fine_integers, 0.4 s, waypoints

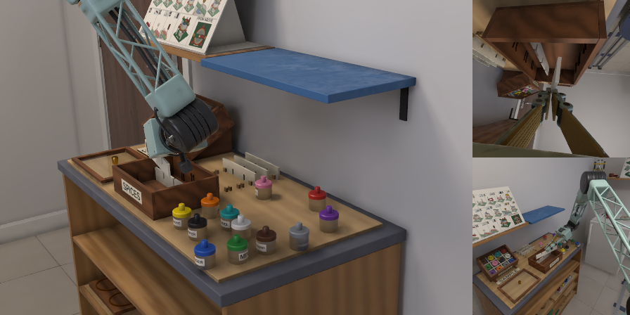R 714 -315 969, 17 90 -41, -98 18 -1, 4. Base. Camera 58 -1771 1480, 49 81 -33, 85 -53 -4
71369,-31512,96907,-13482,16102,8590,352,0,0,0

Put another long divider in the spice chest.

70077,-31554,95678,-13401,16229,8721,0,-7,-14,3
